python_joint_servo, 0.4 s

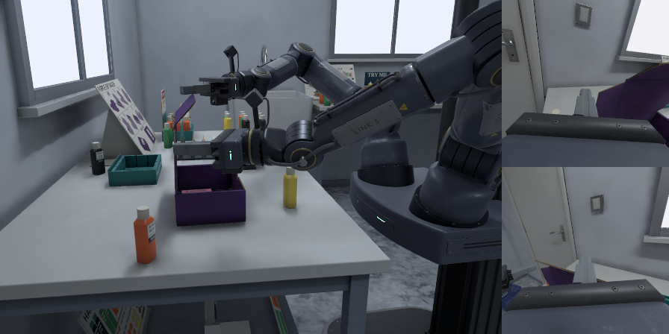R joints 37 45 67 104 7 -23 -64, 641 -70 276, 87 49 -2, 49 -87 -1, 0. L joints 38 39 42 105 -28 -30 -22, 661 187 190, 94 -35 -6, -35 -94 3, 0. Torso joints 395. Base. Camera 663 909 353, -17 -95 -27, -98 18 0
right.servo_j([0.642, 0.783, 1.163, 1.810, 0.121, -0.409, -1.119])
right.gripper.move(0.000)
left.servo_j([0.660, 0.685, 0.740, 1.829, -0.492, -0.531, -0.389])
left.gripper.move(0.000)
torso.move(0.395)
base.move(0.000, 0.000, 0.000)

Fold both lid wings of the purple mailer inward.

right.servo_j([0.854, 0.812, 1.249, 1.727, 0.017, -0.210, -1.090])
right.gripper.move(0.001)
left.servo_j([0.619, 0.720, 0.721, 1.779, -0.478, -0.519, -0.405])
